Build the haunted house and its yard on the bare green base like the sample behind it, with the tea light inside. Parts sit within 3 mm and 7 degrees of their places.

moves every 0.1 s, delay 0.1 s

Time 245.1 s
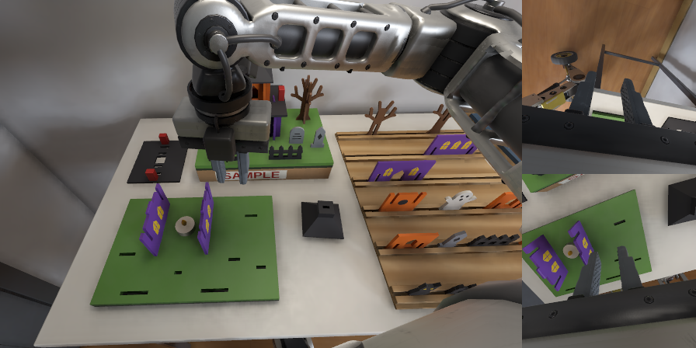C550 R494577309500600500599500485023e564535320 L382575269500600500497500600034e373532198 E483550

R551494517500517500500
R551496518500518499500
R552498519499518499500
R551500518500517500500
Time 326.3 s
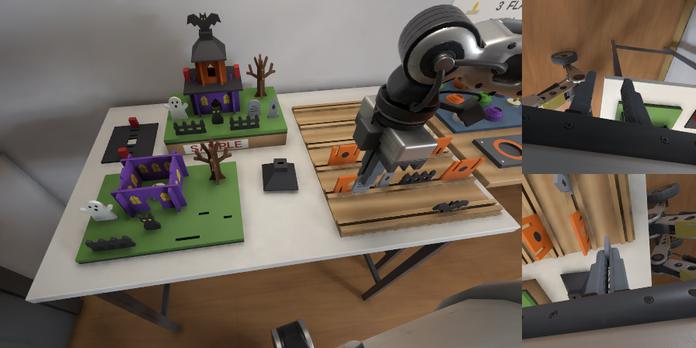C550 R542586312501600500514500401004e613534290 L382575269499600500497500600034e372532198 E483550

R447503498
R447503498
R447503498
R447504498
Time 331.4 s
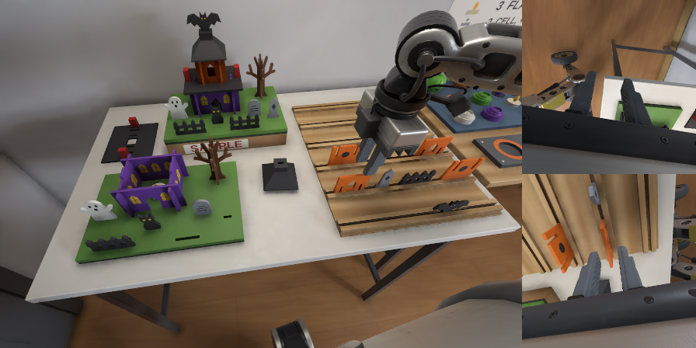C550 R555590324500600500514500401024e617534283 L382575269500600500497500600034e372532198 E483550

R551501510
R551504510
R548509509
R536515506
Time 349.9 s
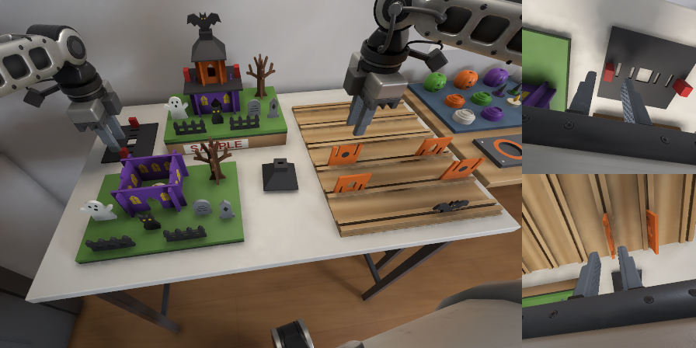C550 R548584344500600500514500401024e604534300 L415603352500600500486500599034e412536281 E483550

L500522499
L499519500
L500512500e504504502
hold
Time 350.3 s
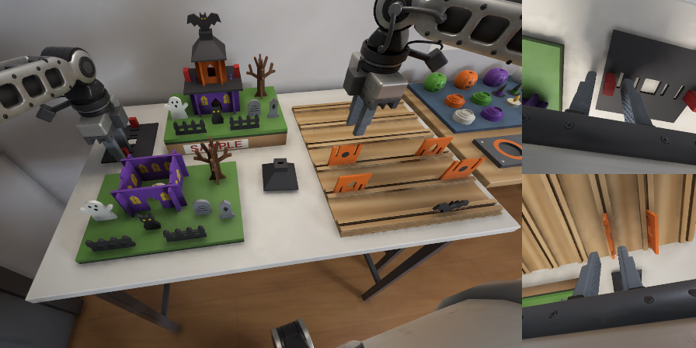C550 R548584344500600500514500401024e604534300 L415611352500600500486500599034e413540281 E483550

hold
hold
L499500500500500500466
hold
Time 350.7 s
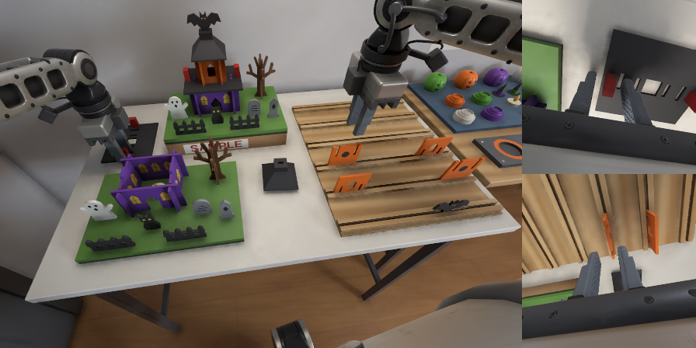C550 R548583344500600500514500401024e604533300 L415610352500600500486500599014e413540282 E483550

L500500500
hold
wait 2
L500490500
L500478500
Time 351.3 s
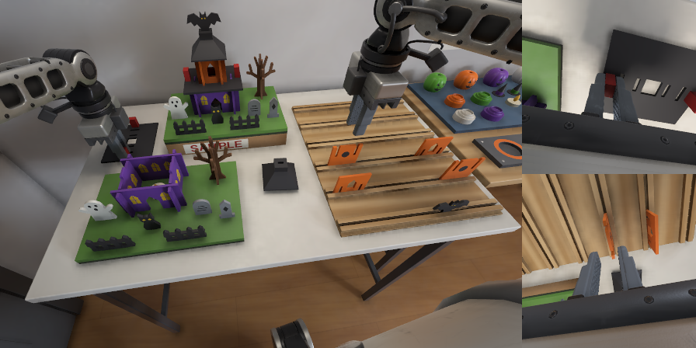C550 R548583344500600500514500401024e604533300 L415609352500600500486500599012e413539281 E483550

L500463500
L501454498500501500500
L501456498500506500500
L501464498500513500500e496479496
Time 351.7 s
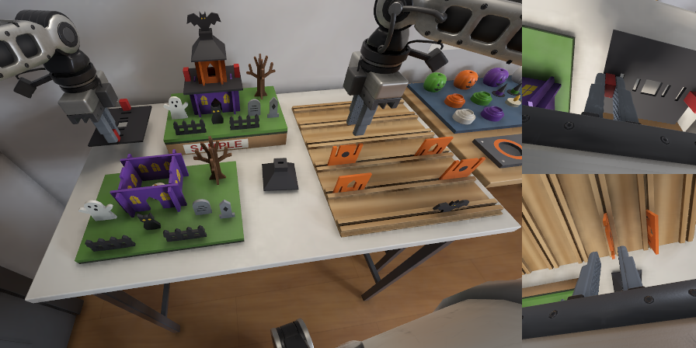C550 R548583344500600500514500401024e604533300 L415592351500600500489500599012e409530280 E483550

L501471498500517500500e497482496
L501474497500518500500e497486497
L502476496500519500500e497488498
L502476497500519500500e498488497
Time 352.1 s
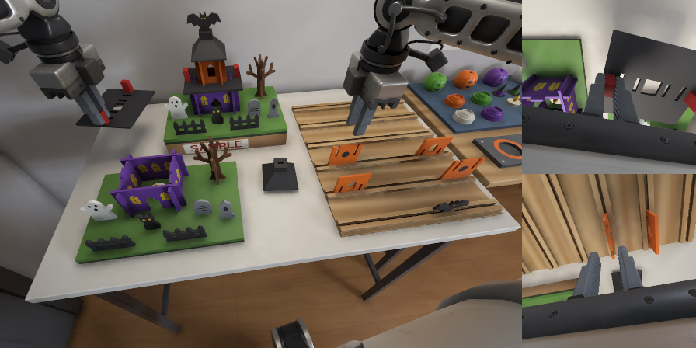C550 R548584344500600500514500401024e604533300 L416581350500600500513500599012e408525279 E483550

L502477496500519500500e498488497
L502477494500519500500
L503477492500518500500
L505478491500518500500
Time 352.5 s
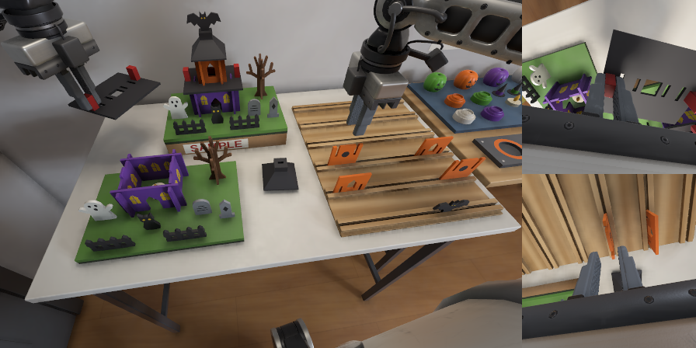C550 R548583344500600500514500401024e604533300 L417570348500600500543500590012e406518276 E483550

L506482487500519500500
L507488483500519500500
L508496481500519500500
L509504480499519499500
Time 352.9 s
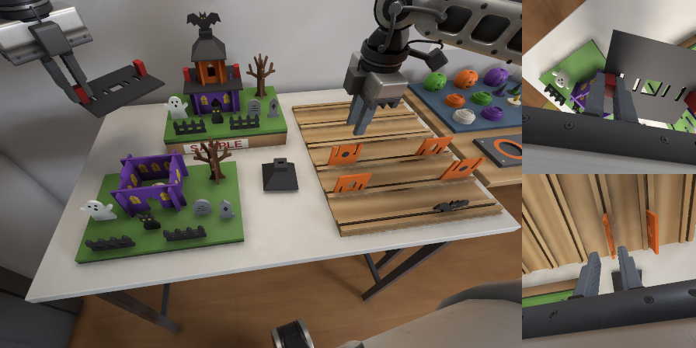C550 R548583344500600500514500401024e604533300 L420564341499600500567500574012e401515272 E483550

L510509481499519499500e486500488
L509512481500518500500
L508513481500518500500
L508514482500519499500
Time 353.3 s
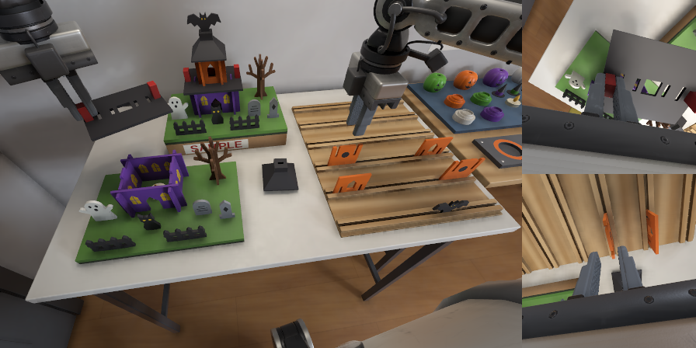C550 R548584344500600500514500401024e604534300 L424569333500600500585500552012e394516267 E483550

L508514482500519499500
L508514483500519500500
L508516483500519500500
L508519484499518500500
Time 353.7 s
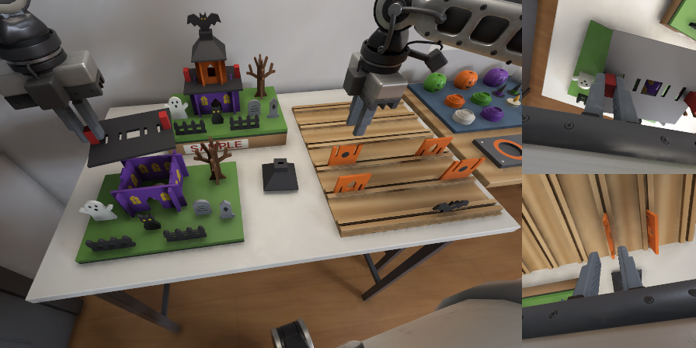C550 R548584344500600500514500401024e604534300 L427576325500600500597500526012e390520263 E483550

L506523487499512500500e496506497
L504524490500506500500
L503516494
hold
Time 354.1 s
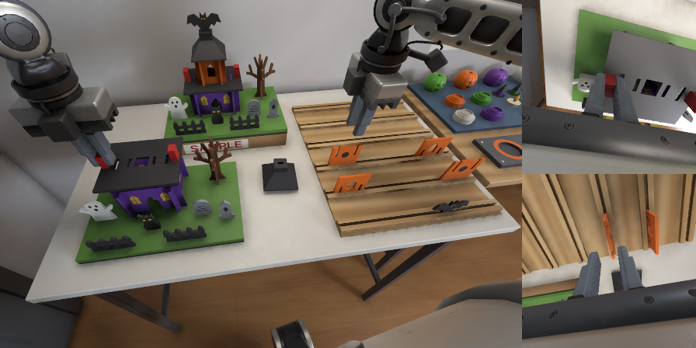C550 R548584344500600500514500401024e604534300 L429585320500600500599500514012e388523262 E483550

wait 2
L500500500
L500503501
L500505501
L500506500
